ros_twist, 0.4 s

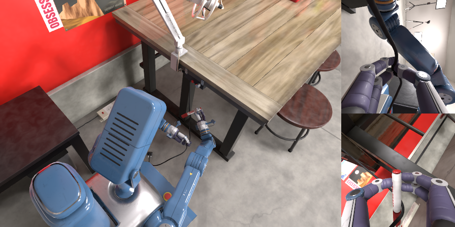R 726 156 352, 45 84 30, 60 -4 -80, 11, tips 0 -17 130, 12 12 130, -12 11 129. L 509 26 340, 23 -95 -21, -5 -23 97, 0, tips 0 -5 140, 12 -7 143, -12 2 144. Camera -26 -311 1491, 43 40 -81, 71 -70 3

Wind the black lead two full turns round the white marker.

right_twist: {linear: {x: 0.000, y: 0.000, z: 0.000}, angular: {x: 0.00, y: 0.00, z: 0.00}}
right_gripper: {position: 0.000}
right_thumb: {thumb_x: 0.000, thumb_y: 0.000, thumb_z: 0.000}
right_index: {index_x: 0.000, index_y: 0.000, index_z: 0.000}
right_middle: {middle_x: 0.000, middle_y: 0.000, middle_z: 0.000}
left_twist: {linear: {x: 0.000, y: 0.000, z: 0.000}, angular: {x: 0.00, y: 0.00, z: 0.00}}
left_gripper: {position: 0.000}
left_thumb: {thumb_x: 0.000, thumb_y: 0.000, thumb_z: 0.000}
left_index: {index_x: 0.000, index_y: 0.000, index_z: 0.000}
left_middle: {middle_x: 0.000, middle_y: 0.000, middle_z: 0.000}
